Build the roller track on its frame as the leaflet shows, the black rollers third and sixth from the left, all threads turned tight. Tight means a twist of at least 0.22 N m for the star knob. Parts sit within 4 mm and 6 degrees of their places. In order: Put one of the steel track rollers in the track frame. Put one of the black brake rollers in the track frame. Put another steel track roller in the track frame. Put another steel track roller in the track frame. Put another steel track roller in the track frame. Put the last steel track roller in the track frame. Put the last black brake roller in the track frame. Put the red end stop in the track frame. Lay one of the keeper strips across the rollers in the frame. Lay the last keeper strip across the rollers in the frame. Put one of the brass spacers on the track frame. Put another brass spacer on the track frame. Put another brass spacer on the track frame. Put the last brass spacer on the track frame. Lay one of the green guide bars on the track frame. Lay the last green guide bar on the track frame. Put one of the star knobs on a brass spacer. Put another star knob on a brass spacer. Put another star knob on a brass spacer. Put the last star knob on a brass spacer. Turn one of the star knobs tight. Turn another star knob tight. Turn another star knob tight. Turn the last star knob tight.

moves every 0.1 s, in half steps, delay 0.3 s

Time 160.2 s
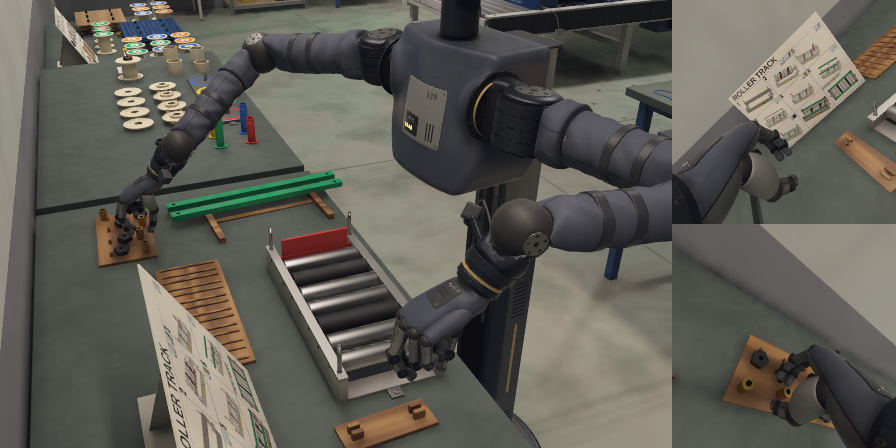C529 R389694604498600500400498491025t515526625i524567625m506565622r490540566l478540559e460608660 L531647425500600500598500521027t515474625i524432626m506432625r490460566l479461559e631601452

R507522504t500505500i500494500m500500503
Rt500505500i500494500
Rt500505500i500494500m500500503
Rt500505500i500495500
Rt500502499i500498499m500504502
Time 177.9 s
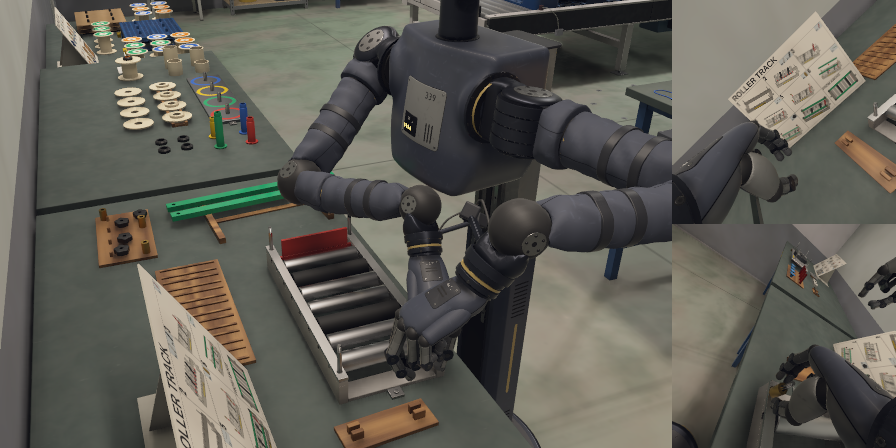C529 R546684489502600498509498400026t515527625i524567625m506567626r490540566l479539559e485649570 L531647425500600500598500521027t515474625i524432626m506432625r490460566l479461559e631602452

R434468546502518501500e435460531
R405488563500524500500e435492568
R392498575501526498500e444516594
R389502578503526500500
R387500577502528501500
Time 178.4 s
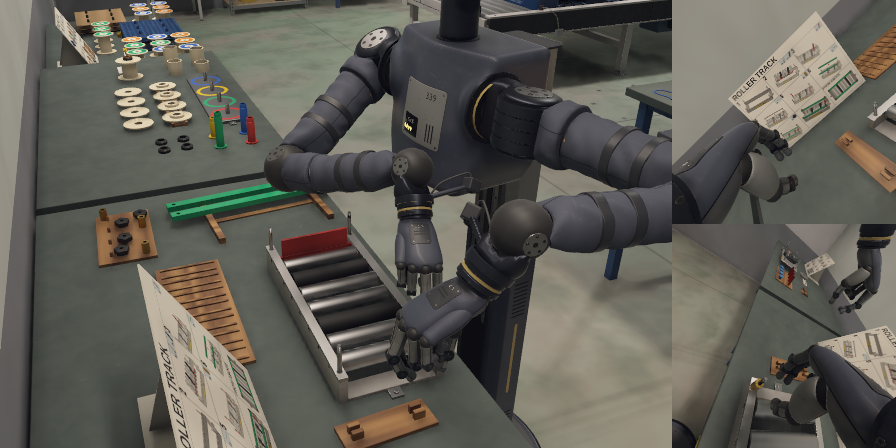C529 R539669494501600498502498400027t515526625i524568626m506568626r490540566l479539560e477641570 L531647425500600500598500521027t515474625i524432626m506432625r490460566l479461559e631602452

R389500575502528501500
R387502577502528501500
R387502577503528500500
R387502577503528500500e475478619
R387500577502528501500e484470616
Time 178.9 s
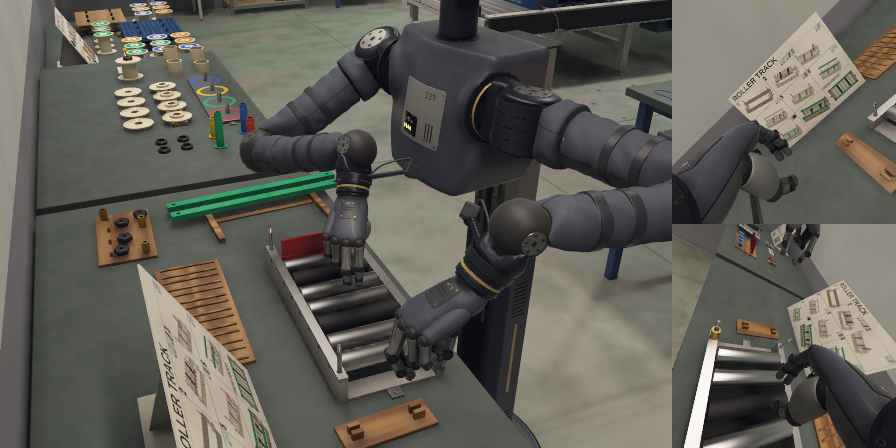C529 R509668515501600498477498403027t515526625i524568626m506568626r490540566l479539560e463643598 L531647426500600500598500521027t515474625i524432626m506432625r490460566l479461559e631602452

R389500575502528501500e495472615
R389500575500526500500e504468610
R389500575500528500500e510466604
R387500577502528501500e515464593
R387500577502528501500
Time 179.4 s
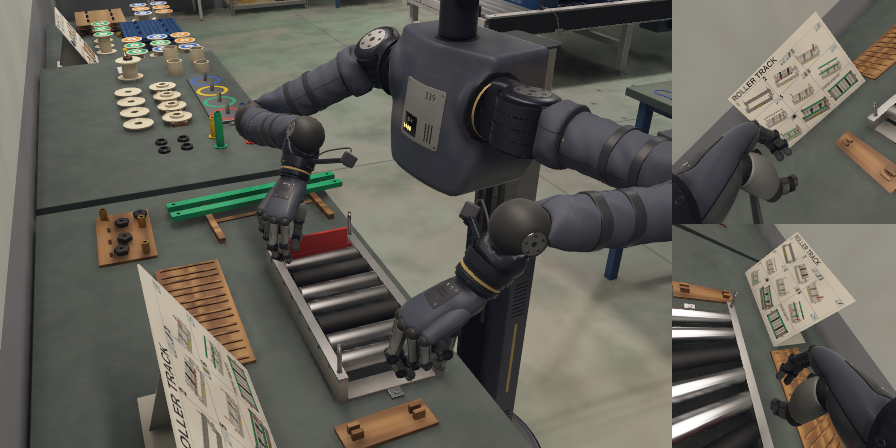C529 R478668535500600499452499412027t515526625i524568626m506568626r490540566l479539560e458638630 L531647426500600500598500521027t515474625i524432626m506432625r490460566l479461559e631602452

R389500575500528500500
R389500575501528498500
R389500575502528501500
R389500575502528501500
R387500577500528500500
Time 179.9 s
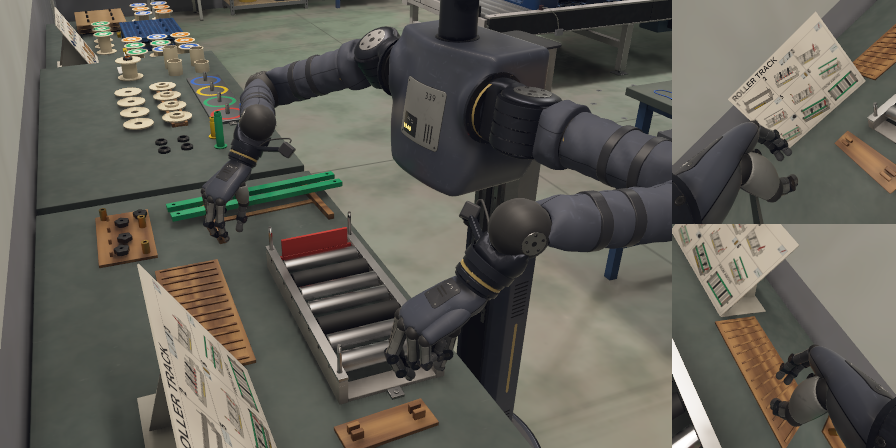C529 R447668556500600499431499428027t515526625i524568626m506568626r490540566l479539560e462628655 L531647426500600500598500521027t515474625i524432626m506432625r490460566l479461559e631602452

R387500577500528500500e509476524
R389506575502526501500
R391516572502526501500
R406542564500524500500
R428576549502518501500
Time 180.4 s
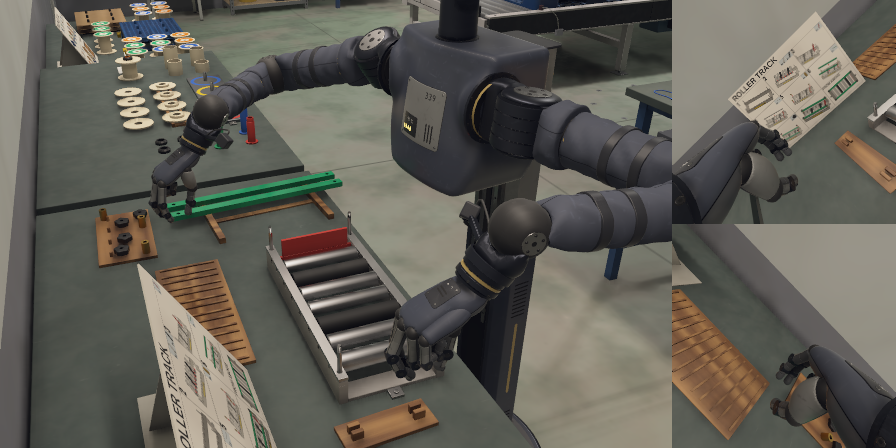C529 R417669577501600499414500448027t515526625i524568626m506568626r490540566l479539560e466622665 L531647426500600500598500521027t515474625i524432626m506432625r490460566l479461559e631602452

R455590530502512501500
R481578513
R497550503
R503522500
hold
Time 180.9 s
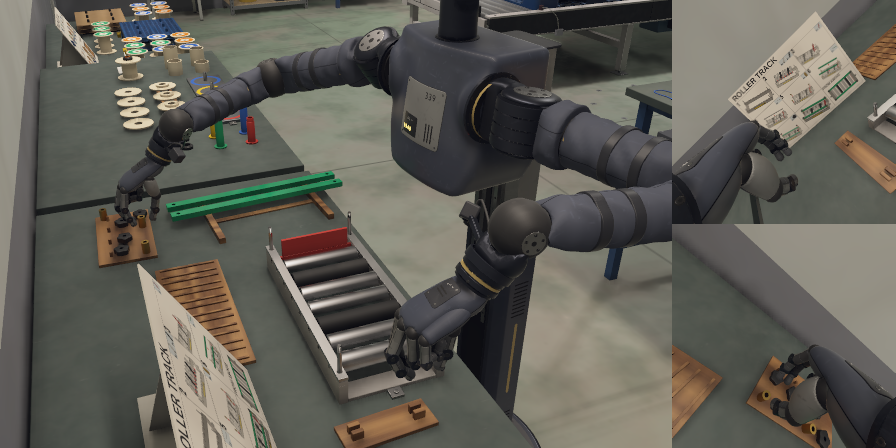C529 R394682592501600500406501465027t515526625i524568626m506568626r490540566l479539560e466625664 L531647426500600500598500521027t515474625i524432626m506432625r490460566l479461559e631602452

hold
hold
hold
R500516497
R500532497
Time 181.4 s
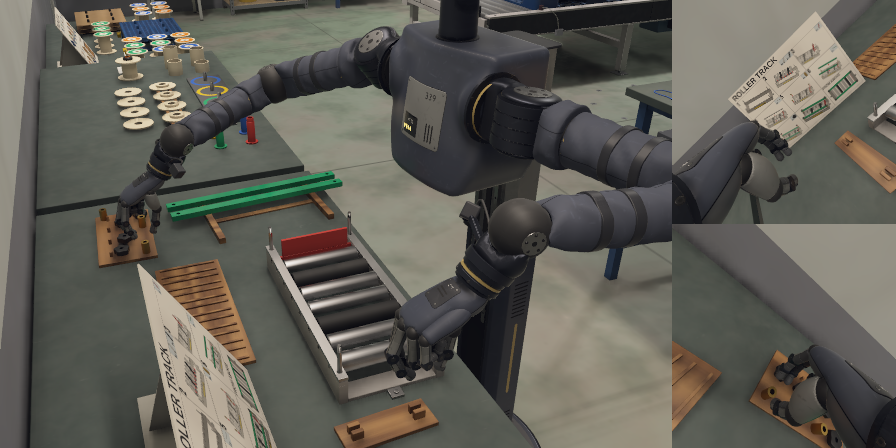C529 R394689592500600500406500466027t515526625i524568626m506568626r490540566l479539560e466628663 L531647426500600500598500521027t515474625i524432626m506432625r490460566l479461559e631602452

R500536497
R498532499
R500520500
hold
hold
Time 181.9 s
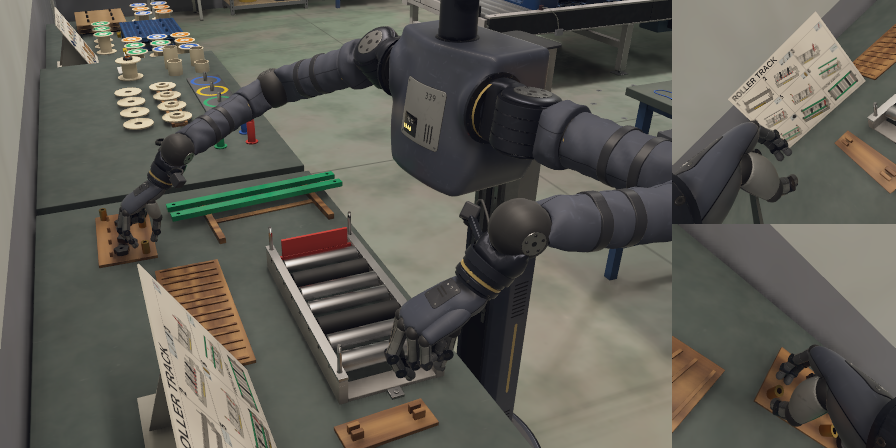C529 R393695592500600500406500466027t515526625i524568626m506568626r490540566l479539560e466630661 L531647426500600500598500521027t515474625i524432626m506432625r490460566l479461559e631602452

Rt500505500i500493500m500495500
Rt500506500i500492500m500494500
Rt500506500i500492499m500494499
Rt500505500i499492499m500494499
Rt500505500i500493500m500494500
Rt500500499i500499500m500495500
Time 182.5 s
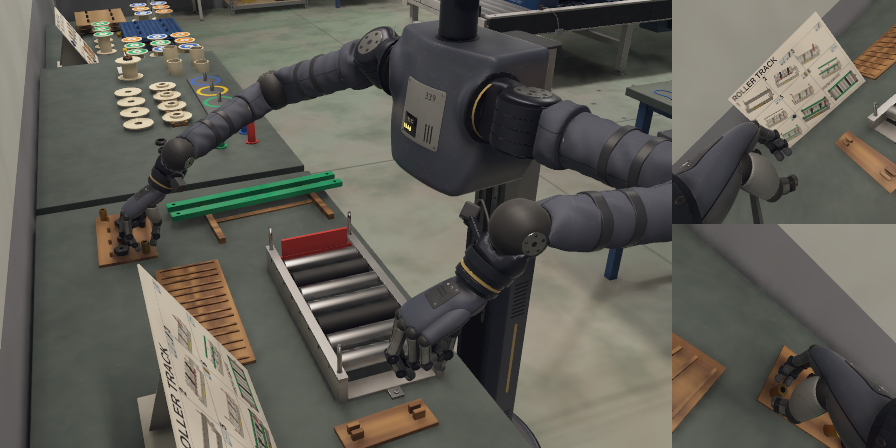C529 R393697592500600500406500466017t515530625i524562626m506564626r490540566l479539560e467631661 L531647426500600500598500521027t515474625i524432626m506432625r490460566l479461559e631602452

Rt501505498i499498499m500499499
Rt501510497i499497498m500498498r500500497l500500498
R500498500t501509498i499498499m500500499
R500476500i499497499m500498499r500500497l501500497e498484506
R500448500t500506499i499496499m500497499r500500497e498476511
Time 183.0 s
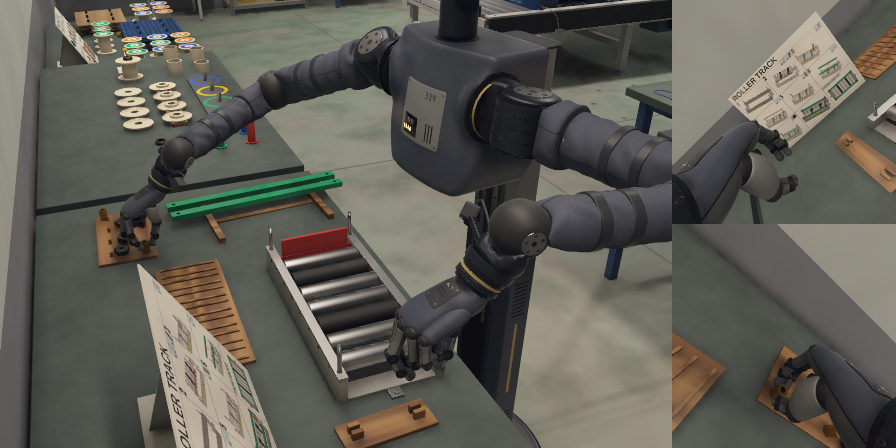C529 R393697592500600500406500466012t515532624i524558626m506560626r490540566l479539559e467631661 L531647426500600500598500521027t515474625i524432626m506432625r490460566l479461559e631602452

R503416500m500496498l501500498e498466517
R510394498500498500500e497460519
R531388492500488500500t501507498r499501498l500501498e505456528
R557400486500476500500t501508497i499496498r499501498
R586432477500464500500t501509497i499495498r500501497l500501498
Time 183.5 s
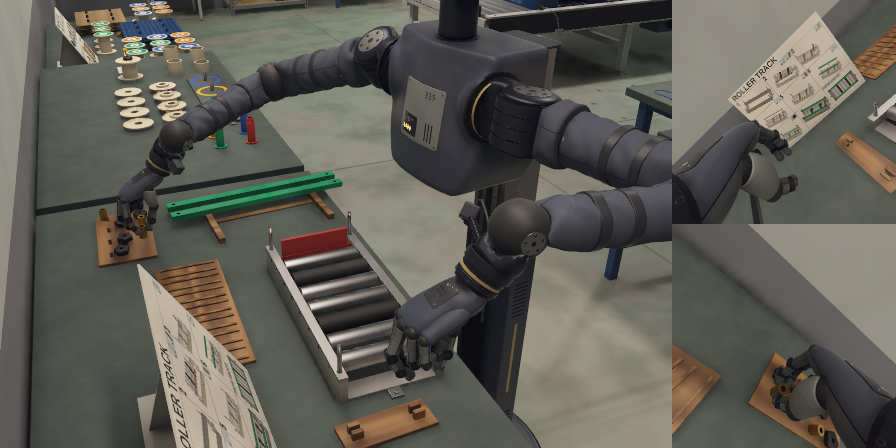C529 R394683591500600500406500466011t515533625i524558626m507560625r491540561l479539556e466626663 L531647426500600500598500521027t515474625i524432626m506432625r490460566l479461559e631602452

R610464471498456499500m499496498l500501498
R621488468500450497500r500501498
R624498468501448498500r499501498l500501498
R625502466500448497500
R625502466500450497500
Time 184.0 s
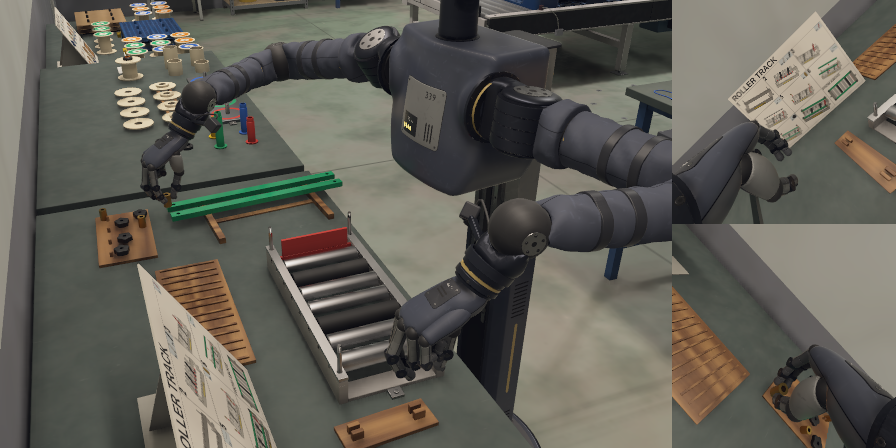C529 R415664586499600500420499440010t515533624i524558625m506560625r490541558l479541553e470617672 L531647426500600500598500521027t515474625i524432626m506432625r490460566l479461559e631602452

R624502468498450499500m500496499r500501499
R624502468498450499500
R614502470500454497500
R597502474500460497500
R567512481498472499500
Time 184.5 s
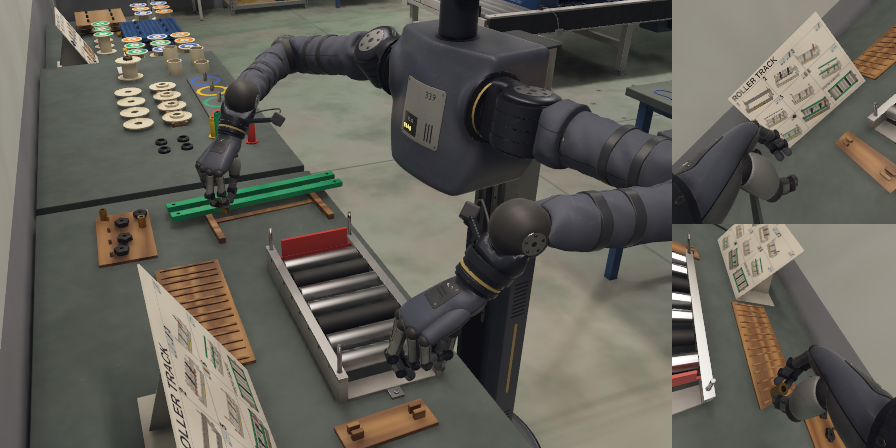C529 R448664578499600500456500410010t515533624i524557625m506560625r490542556l478541551e475614678 L531647426500600500598500521027t515474625i524432626m506432625r490460566l479461559e631602452

R536520489500484500500
R517516496
R506506500500498497500
R500500500
hold
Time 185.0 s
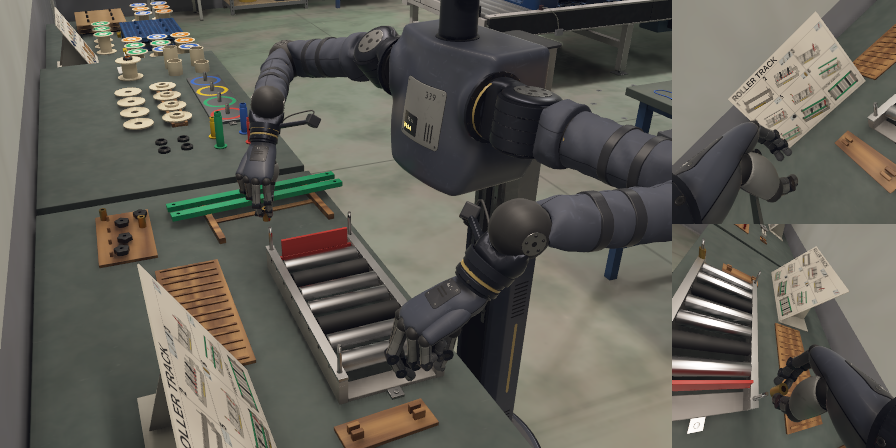C529 R467667573499600500482500402010t515533624i524557625m506560625r490543556l478541551e474617677 L531647426500600500598500521027t515474625i524432626m506432625r490460566l479461559e631602452

R500502500
R503510503499500502500
R505518504496500502500
R505520504
R502518501
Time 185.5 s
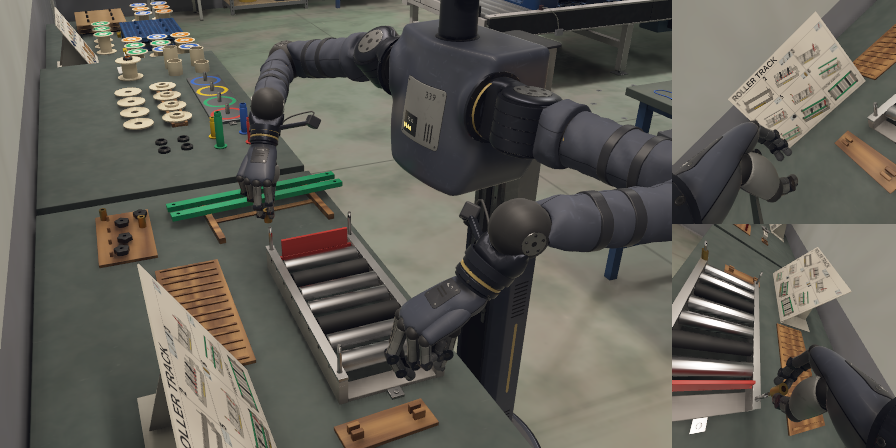C529 R468668573500600500482500402010t515533624i524557625m506560625r490543556l478541551e474617676 L531647426500600500598500521027t515474625i524432626m506432625r490460566l479461559e631602452

R500510500
hold
R500500500
Rt500508498e497494500
hold
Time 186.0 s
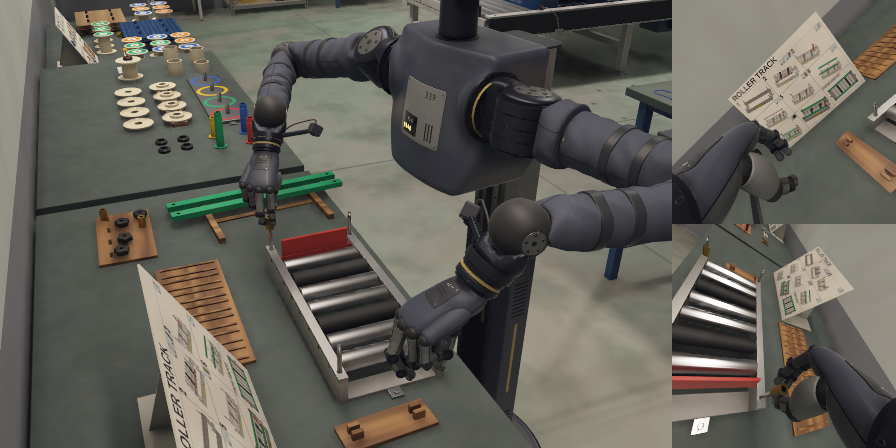C529 R468672573500600498482498402010t515533624i524557625m506560625r490543556l478541551e476618678 L531647426500600500598500521027t515474625i524432626m506432625r490460566l479461559e631602452

hold
R500514500
R500530500
R500544500
R500550500
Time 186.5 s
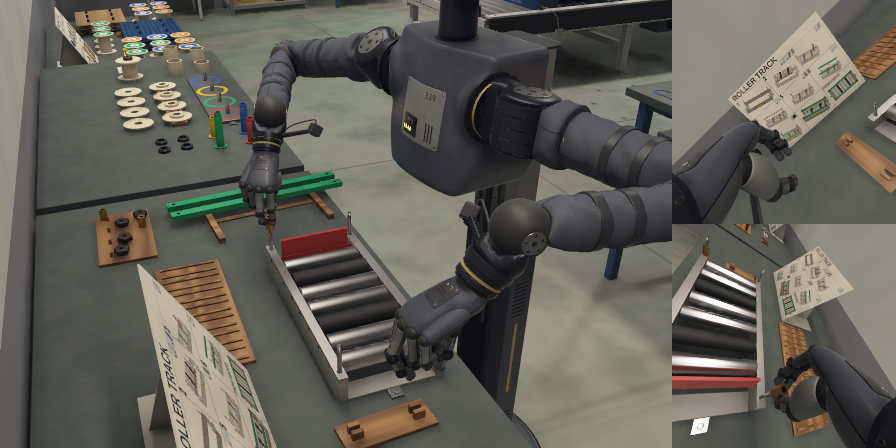C529 R468672573500600498482498402010t514533624i524557625m506560625r490543556l478541551e475617678 L531647426500600500598500521027t515474625i524432626m506432625r490460566l479461559e631602452

R502544501
R502530501
R500516500
hold
hold
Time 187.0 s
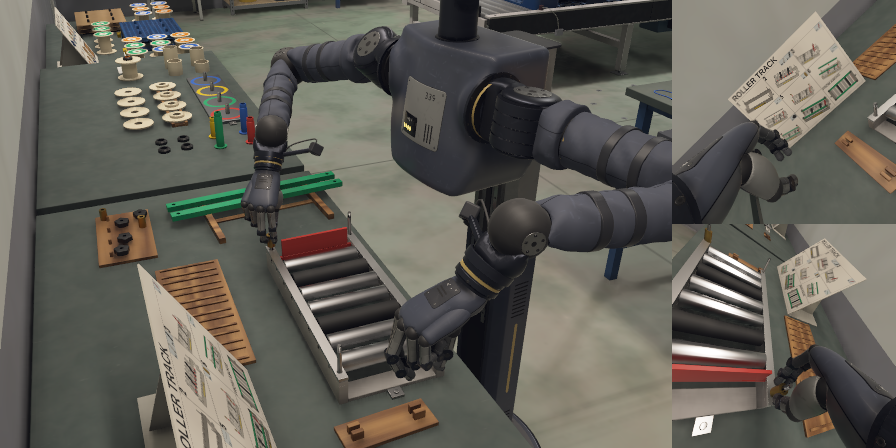C529 R468684573500600498482498402010t514533624i524557625m506560625r490543556l478541551e476621677 L531647426500600500598500521027t515474625i524432626m506432625r490460566l479461559e631602452

hold
Rt500504499i500498499m500498499
Rt500501500i500499500m500499500
Rt500498500i500502500m500502500
Rt500497500i500503500m500503500
Rt500496500i500504500m500504500
Rt500495500i500508500m500505500r500499502l500499502
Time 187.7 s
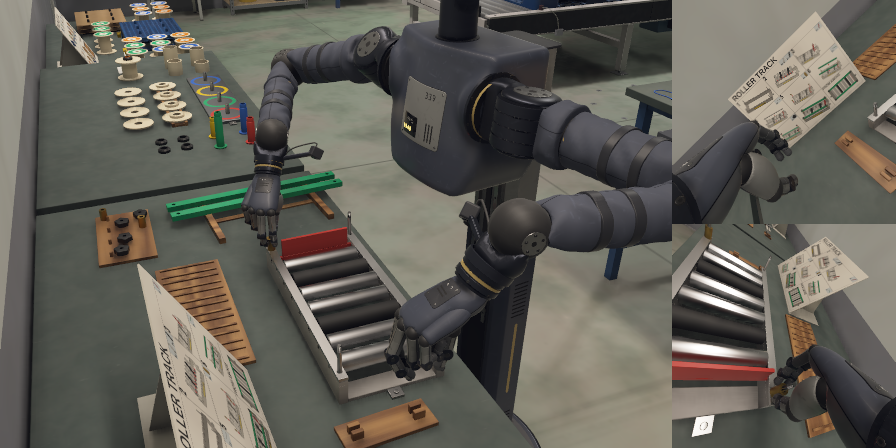C529 R468685573500600498482498402011t514533624i524557625m506560625r490543556l478541551e476622676 L531647426500600500598500521027t515474625i524432626m506432625r490460566l479461559e631602452

Rt501497500r500497503l500499504
Rr500498506l500499503
Rr500499504l501499505
Rr500500503l501499504
Rr500500502l501499504
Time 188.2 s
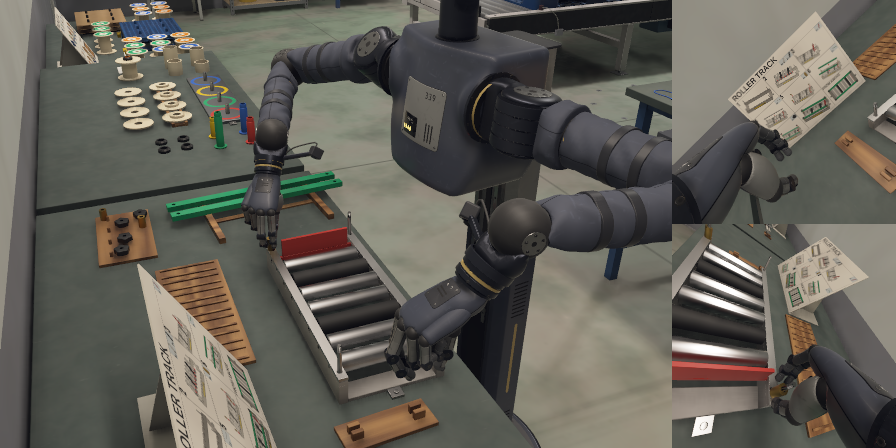C529 R468685573500600498482498402024t514527625i524565625m506566625r490541558l478541553e476622676 L531647426500600500598500521027t515474625i524432626m506432625r490460566l479461559e631602452

Rr500500502l500500502
Rr500500502
Rr500500502l500500501
Rr500500502
R500486500t500499500i500501500m500501500
R500460500
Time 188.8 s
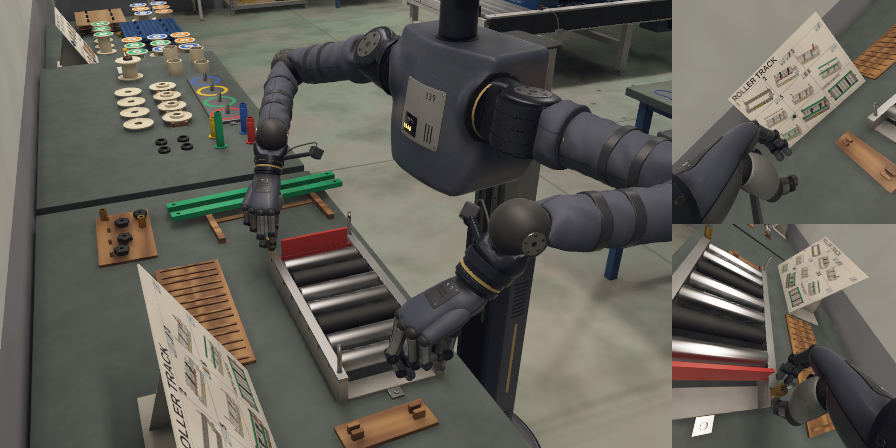C529 R468685573500600498482498402025t515527624i524567625m506567625r490540564l478539559e476622676 L531647426500600500598500521027t515474625i524432626m506432625r490460566l479461559e631602452

R495436503
R486424509
R463438524502504501500
R428468543502506501500
R400490559501508498500
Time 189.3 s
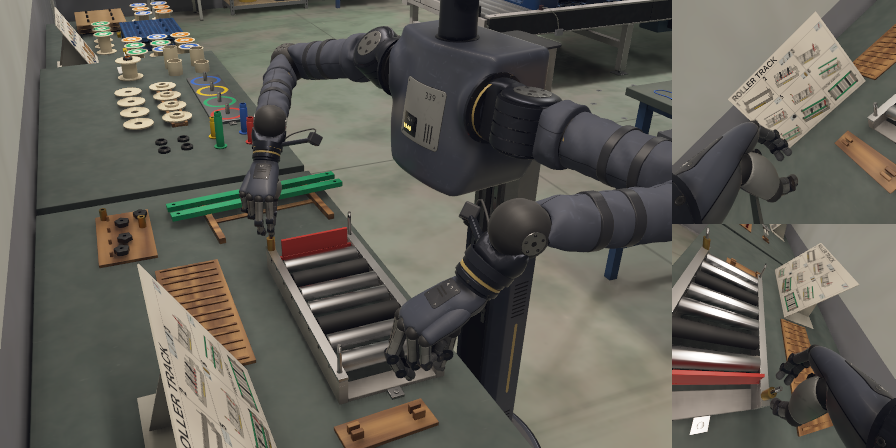C529 R467675574499600498482498402027t515526624i524568625m506568625r490540566l478539560e476619677 L531647426500600500598500521027t515474625i524432626m506432625r490460566l479461559e631602452

R385498567500510497500
R381500569500512500500
R383500570502512501500
R383500570502510501500
R383500570500510500500
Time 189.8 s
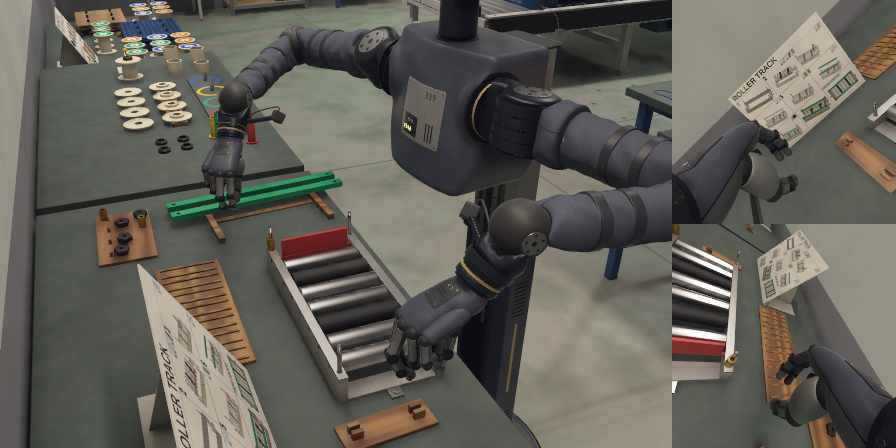C529 R444668587500600499475499403027t515526624i524568625m506568625r490540566l478539560e480610683 L531647426500600500598500521027t515474625i524432626m506432625r490460566l479461559e631602452

R383500570500510500500
R383500570502510501500e471510475
R383506570502510501500e464516466
R383514570502512501500
R399542561503510500500
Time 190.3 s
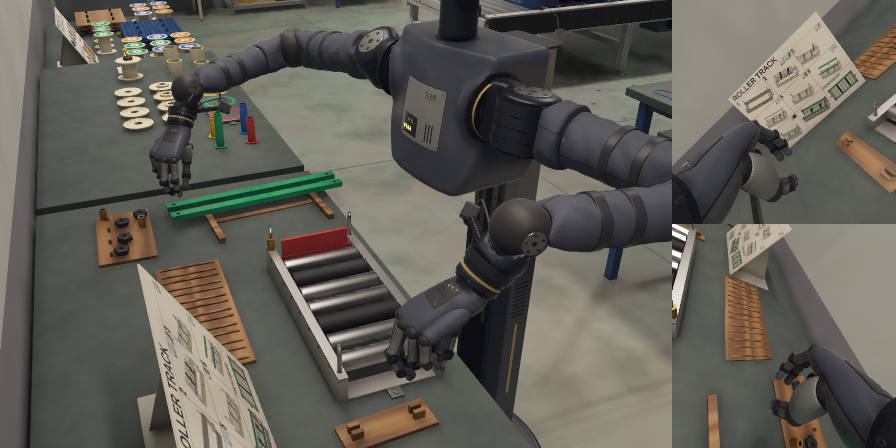C529 R412668606500600499466499406027t515526624i524568625m506568625r490540566l478539560e478611682 L531647426500600500598500521027t515474625i524432626m506432625r490460566l479461559e631602452

R422576546502508501500
R450592530
R477580514
R495550503
R502522501
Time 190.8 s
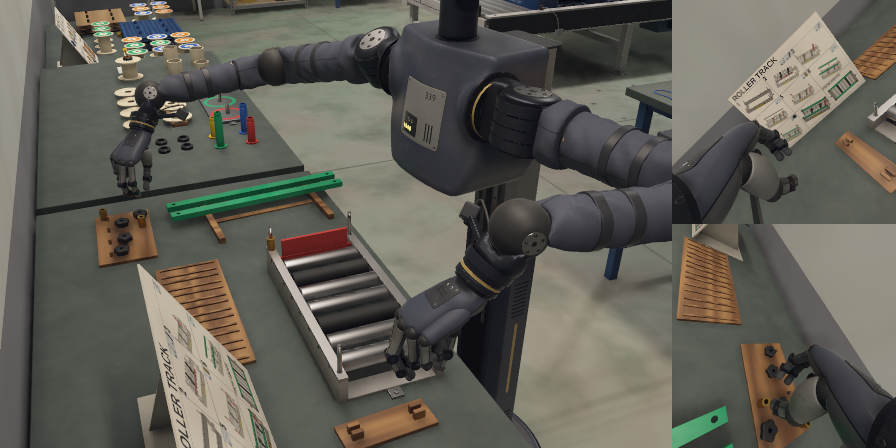C529 R386680622500600499458499409027t515526624i524568625m506568625r490540566l478539560e468619669 L531647426500600500598500521027t515474625i524432626m506432625r490460566l479461559e631602452

R502504501502502501500
hold
R500502500
hold
R500504500
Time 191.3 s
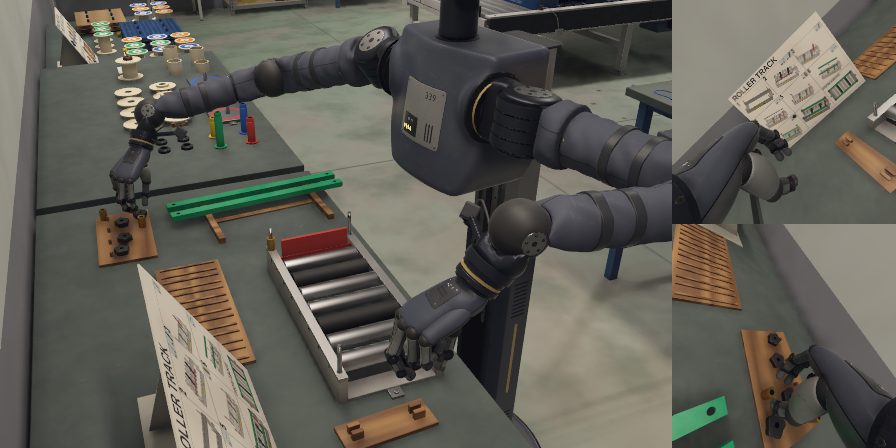C529 R384689623499600500457499410027t515526624i524568625m506568625r490540566l478539560e466624664 L531647426500600500598500521027t515474625i524432626m506432625r490460566l479461559e631602452

R501516498
R503530497
R501536498
R500532500
R500520500
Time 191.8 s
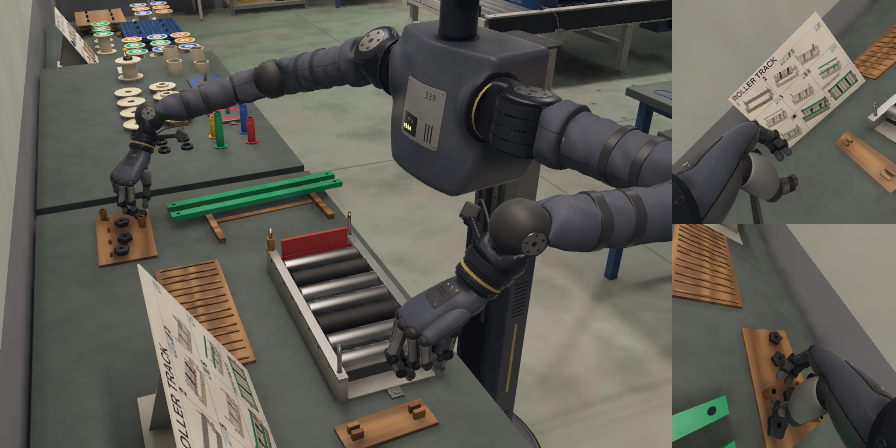C529 R384691623500600500457500410027t515526624i524568625m506568625r490540566l478539560e466625664 L531647426500600500598500521027t515474625i524432626m506432625r490460566l479461559e631602452

hold
hold
hold
hold
Rt500505500i500496500m500496500
Rt500506500i500495500m500495500
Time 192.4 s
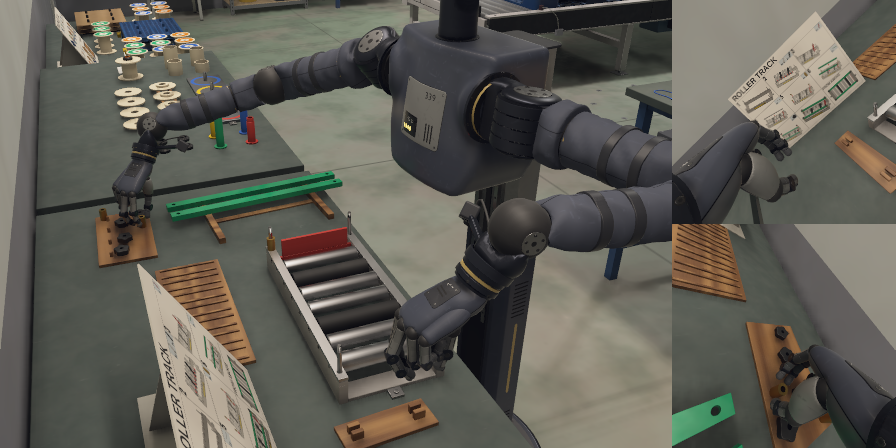C529 R384697622500600500457500410027t515526624i524568625m506568625r490540566l478539560e466628662 L531647426500600500598500521027t515474625i524432626m506432625r490460566l479461559e631602452

Ri500495500m500495500
Rt500505500i500494500m500495500
Rt500505500i500495500m500495500
Rt500505500i499494500m500495500
Rt500501500i499498500m500499500
Rt501506498i499497499m500498498l501500499
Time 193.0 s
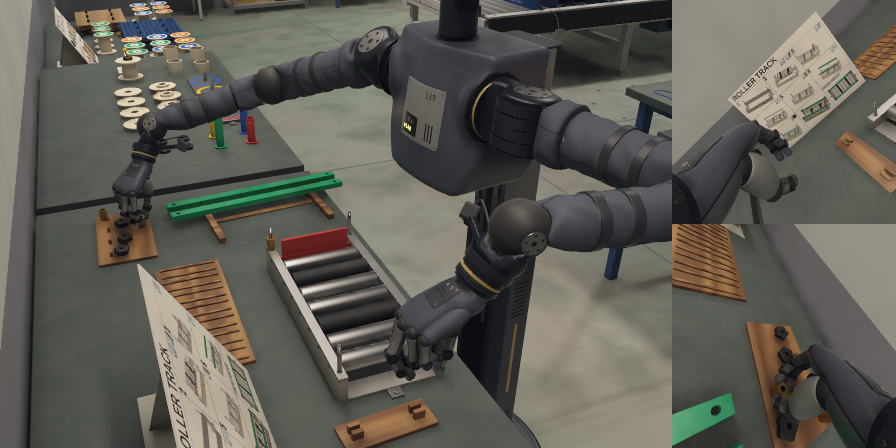C529 R384697622500600500457500410015t515532625i524562626m506562625r490540566l478539560e466628662 L531647426500600500598500521027t515474625i524432626m506432625r490460566l479461559e631602452

Rt501510496i499496498m500496497r500500497l501500497
hold
R500496500t501510497i499495498m500495498r500500497
R500472500t500509498r500500497l501500497
R500442500m500495499
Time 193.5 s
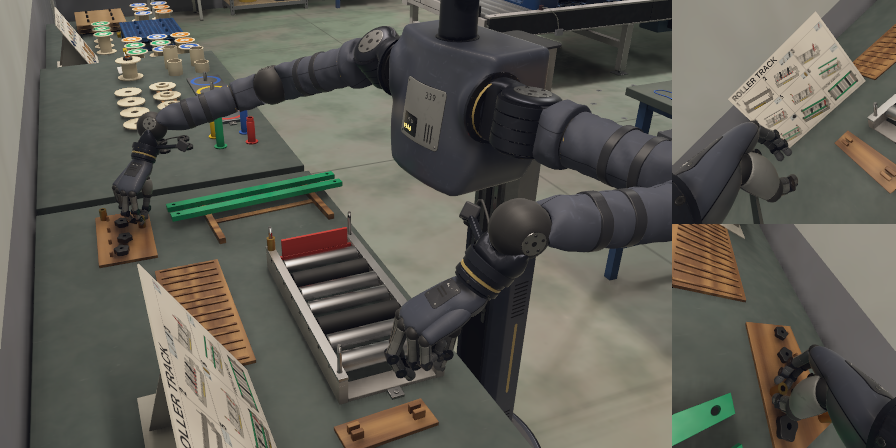C529 R384697622500600500457500410011t515534625i524559626m506560625r490540565l479539559e466628662 L531647426500600500598500521027t515474625i524432626m506432625r490460566l479461559e631602452

R504408495500498500500e502452528
R511384488r500500497l500500498e504446532
R529384464501492498500
R550404437500486500500
R567442415498484499500r500501498l500501498
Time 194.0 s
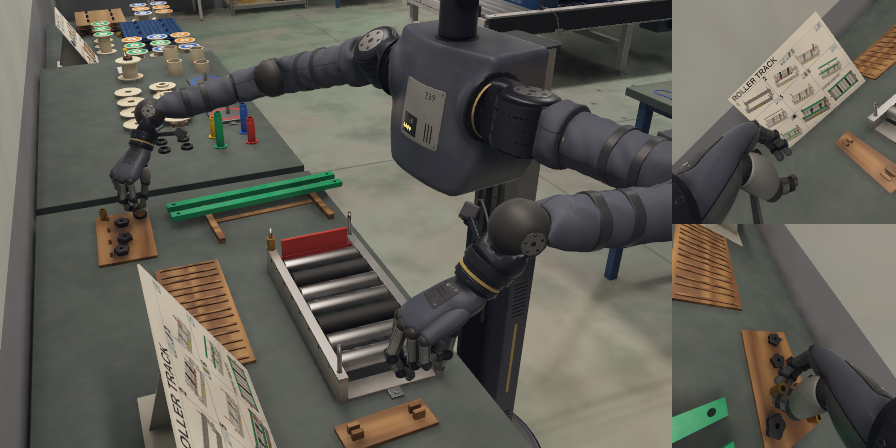C529 R384685622499600500458500409011t515534625i524559625m506560626r490540561l479539555e466622666 L531647426500600500598500521027t515474625i524432626m506432625r490460566l479461559e631602452

R578474401500480497500
R585494394501478498500
R585500394500478500500m500495498r499501499l500501499e494502492
R586502392498478499500e486504482
R585498391498478499500
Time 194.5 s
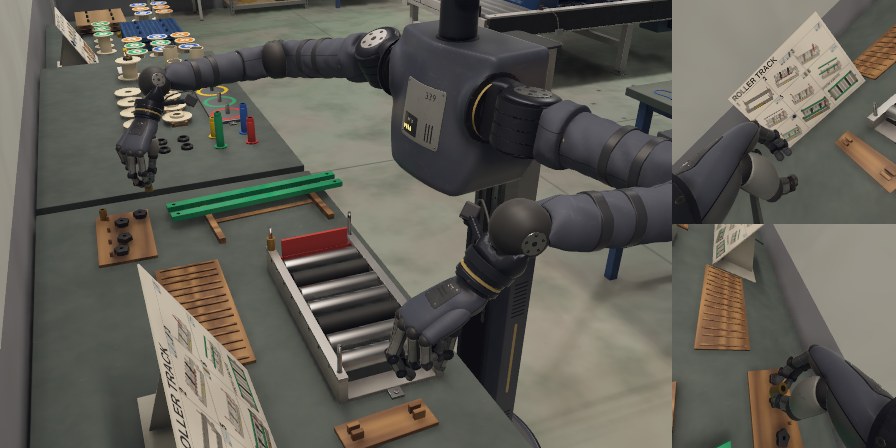C529 R399664604500600500469500405011t515534625i524559625m506560626r490540557l479540552e469615671 L531647426500600500598500521027t515474625i524432626m506432625r490460566l479461559e631602452

R586500392498478499500r500502499l500501500
R585500394498478499500
R585500394498480499500
R584498392500480500500
R585500394500478500500e465514427
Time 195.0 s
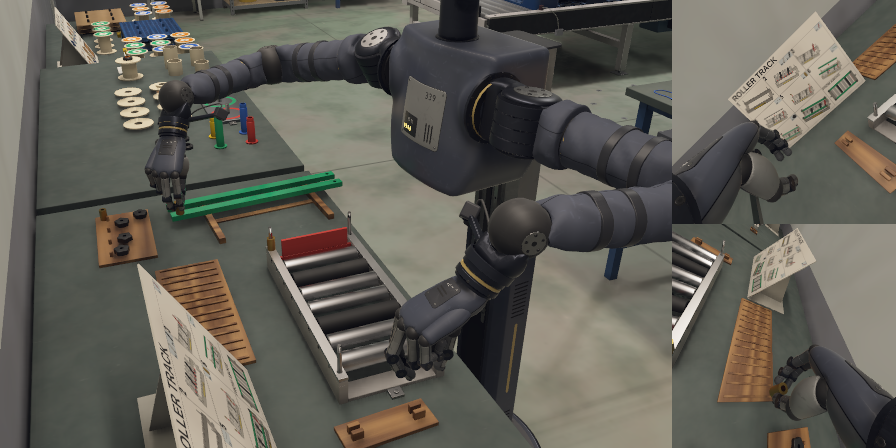C529 R422664575500600501490501401011t515534625i524559625m506560626r490541556l478541551e465617666 L531647426500600500598500521027t515474625i524432626m506432625r490460566l479461559e631602452

R585500394500478500500
R585500394500478500500
R585500394498478499500
R584498392497480500500
R585498394499480502500
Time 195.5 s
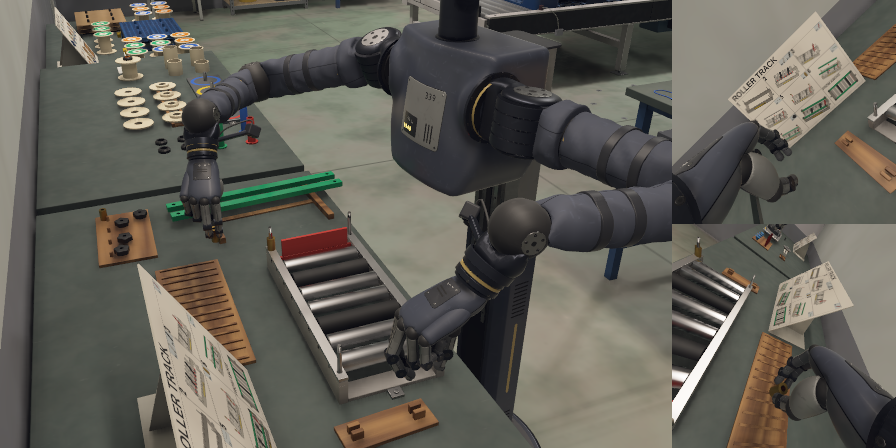C529 R445665546500600501510501400011t515534625i524559625m506560626r490543556l478542551e456623647 L531647426500600500598500521027t515474625i524432626m506432625r490460566l479461559e631602452

R585500394500478500500e495506384
R585500394498478499500e503502381
R585498394497478500500
R585500394499478502500
R585498394500480500500
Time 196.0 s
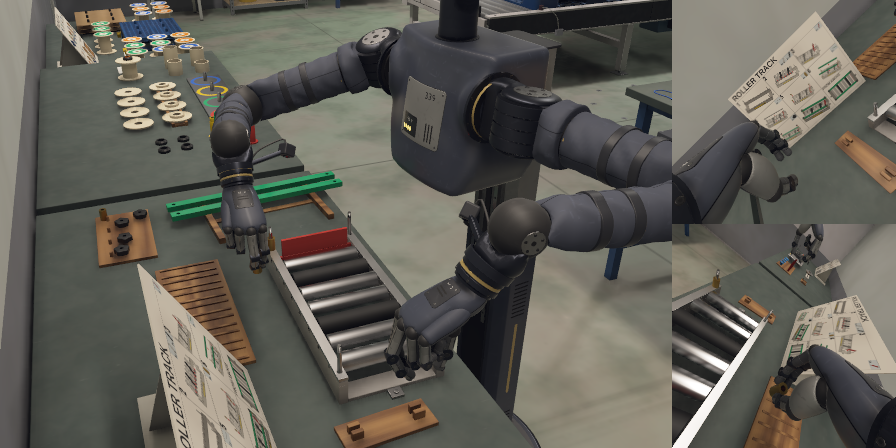C529 R469665517500600501530501404011t515534625i524559625m506560626r490543556l478542551e452627617 L531647426500600500598500521027t515474625i524432626m506432625r490460566l479461559e631602452

R585498397500480500500
R581500401497480500500e546482389
R573502410497482500500e540456405
R550510437497488500500e530458433
R525516466497494500500e519482466
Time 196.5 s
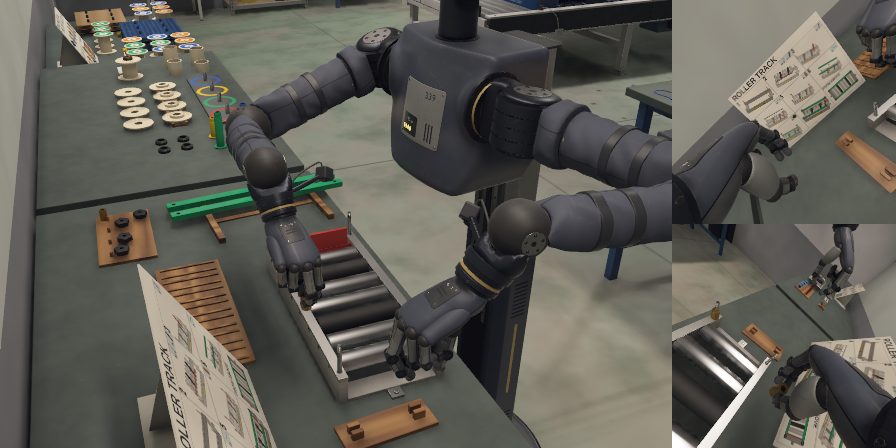C529 R492665488500600501548501412011t515534625i524559625m506560626r490543556l478542551e460627584 L531647425500600500598500521027t515474625i524432626m506432625r490460566l479461559e631602452

R508512488498498499500i500496499
hold
hold
R499500502
R500502500
